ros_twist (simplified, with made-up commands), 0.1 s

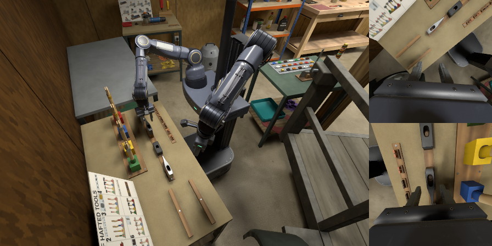R 487 -32 872, 0 4 -100, 100 0 0, 49. L 375 428 1083, 12 -12 -98, -71 -71 0, 43. Base. Camera 622 800 1746, -30 -60 -74, -89 45 -1

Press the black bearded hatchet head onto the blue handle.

right_twist: {linear: {x: 0.001, y: 0.000, z: -0.058}, angular: {x: 0.00, y: 0.00, z: 0.00}}
right_gripper: {position: 0.049}
left_twist: {linear: {x: 0.000, y: 0.000, z: 0.000}, angular: {x: 0.00, y: 0.00, z: 0.00}}
left_gripper: {position: 0.043}
cmd_vel: {linear: {x: 0.000, y: 0.000}, angular: {z: 0.00}}
